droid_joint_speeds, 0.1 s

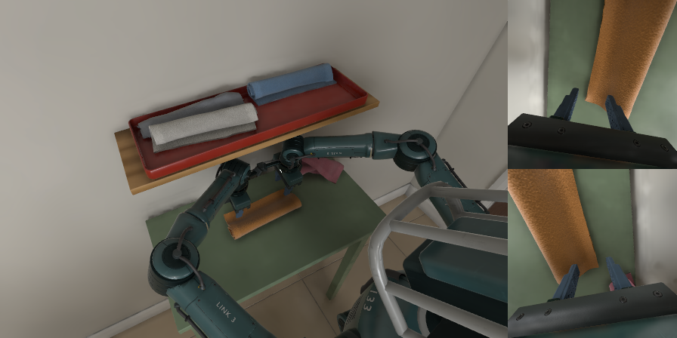R joints 103 11 -109 69 -80 74 -34, 572 -37 57, 17 0 -99, 99 1 17, 50. L joints 105 27 -110 81 98 -74 -38, 566 140 55, 17 1 -99, -99 0 -17, 50. Torso joints 249. Base. Camera 53 316 836, 60 -29 -75, -44 -90 -1

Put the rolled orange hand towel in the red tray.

[0.19, 0.14, -0.08, 0.45, 0.27, 0.04, 0.21, 0.53, 0.10, 0.14, 0.04, 0.39, 0.15, -0.21, 0.20, 0.53, 0.002, 0.000, 0.000, 0.00]
